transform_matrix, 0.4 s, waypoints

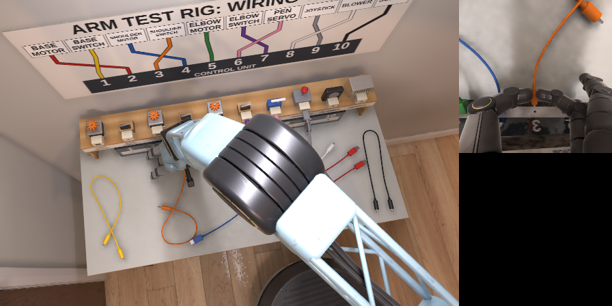R 715 388 32, 13 10 -99, 2 99 10, 4, tips 0 -17 158, 30 92 177, 0 11 161, -30 92 177. Base. Camera 362 338 1157, 28 -8 -96, -27 -96 0
matrix: -0.991 0.024 0.130 0.715 0.037 0.995 0.096 0.388 -0.127 0.100 -0.987 0.032; gripper: 0.004; thumb: 0.000 -0.017 0.158; index: 0.030 0.092 0.177; middle: 0.000 0.011 0.161; ring: -0.030 0.092 0.177
base: 0.000 0.000 0.000

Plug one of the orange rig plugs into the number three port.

matrix: -0.993 0.025 0.118 0.719 0.037 0.994 0.100 0.389 -0.115 0.104 -0.988 0.034; gripper: 0.000; thumb: 0.000 -0.010 0.154; index: 0.030 0.093 0.177; middle: 0.000 0.000 0.155; ring: -0.030 0.093 0.177
